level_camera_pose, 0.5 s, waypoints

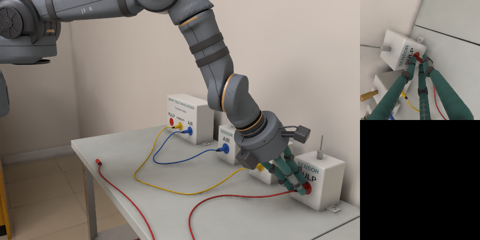R 275 344 669, 61 77 20, 13 15 -98, 22. Base. Camera 403, 0 27 96, 100 -1 0
R569586417561577520513515402022 B500500500

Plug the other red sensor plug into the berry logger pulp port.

R561581417557577527524516404022
